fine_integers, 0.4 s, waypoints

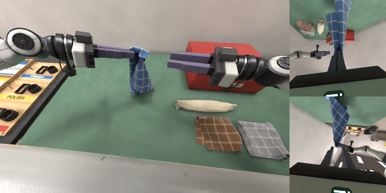R 447 -56 1065, 26 96 -11, -96 26 0, 36. L 470 92 1062, 40 -87 -29, 89 45 -11, 3. Base. Head 6 54. Camera 142 7 1269, 58 6 -81, 10 -99 0
44669,-5581,106492,-10800,14101,9641,3561,46972,9172,106248,9562,17022,-8544,270,0,0,0,1007,9494

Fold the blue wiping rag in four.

44743,-5002,106844,-10592,14013,9646,3561,46933,9278,106181,8930,16706,-8802,504,0,-5,-2,1012,9488
